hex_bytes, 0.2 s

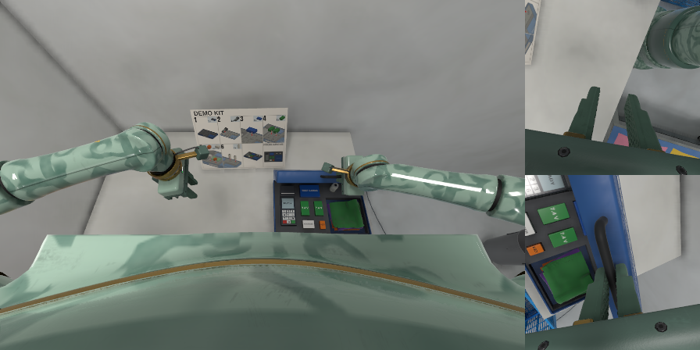R 260 617 306, 1 91 41, 0 -41 91, 10. L -194 525 225, 13 99 2, 12 0 -99, 30. Base. Head 0 63. Camera 925, 0 89 45, 100 0 0

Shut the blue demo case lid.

80166E8227C380F809F05800800800800800800BAE800800800800800
